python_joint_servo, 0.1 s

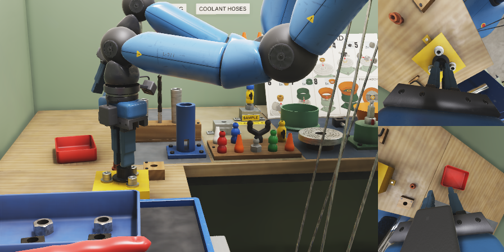R joints 14 6 111 0 -94 -46, 531 -327 185, 39 -10 -91, 47 -84 29, 37. L joints -35 27 68 0 -96 70, 505 -84 98, 0 0 -100, -57 82 0, 12. Torso joints 817. Base. Camera 576 906 438, -19 -94 -27, -98 20 0
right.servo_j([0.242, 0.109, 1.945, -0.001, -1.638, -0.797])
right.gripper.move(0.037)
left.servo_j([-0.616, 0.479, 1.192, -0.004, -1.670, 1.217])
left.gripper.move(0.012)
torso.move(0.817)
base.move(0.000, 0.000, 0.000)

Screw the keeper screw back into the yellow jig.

right.servo_j([0.243, 0.111, 1.942, 0.000, -1.636, -0.798])
left.servo_j([-0.616, 0.484, 1.185, -0.002, -1.667, 0.702])
left.gripper.move(0.000)
